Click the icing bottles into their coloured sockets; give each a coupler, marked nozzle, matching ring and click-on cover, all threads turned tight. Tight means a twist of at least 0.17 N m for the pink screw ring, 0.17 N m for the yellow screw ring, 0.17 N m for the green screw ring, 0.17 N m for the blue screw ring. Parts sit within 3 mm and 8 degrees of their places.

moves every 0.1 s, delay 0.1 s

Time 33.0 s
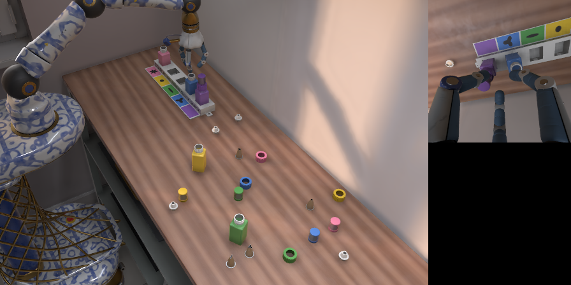C544 R485731598501600498521501598039t500472646i524514646m476514647e405663587

R508497445
R508502444499500499500
R508506444
R508506444499501499500e510498483
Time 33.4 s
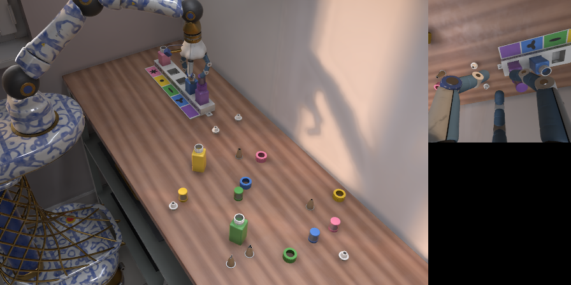C544 R488729572502600499522501598039t500472646i524514646m476514647e407658577

R508507444e511500482
R508507444e512501480
R507506445500500499500e513502478
R508506445
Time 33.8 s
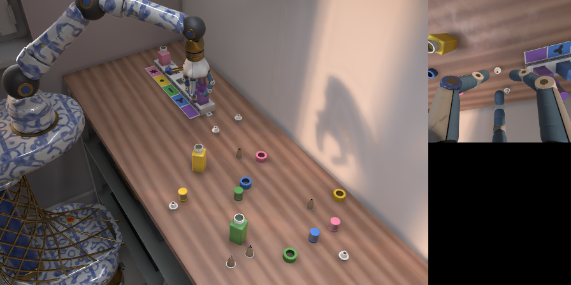C544 R491732549503600498522501597039t500472646i524514646m476514647e412658568

R508507445499501499500
R508507444499501499500
R508507444
R507506445499501499500
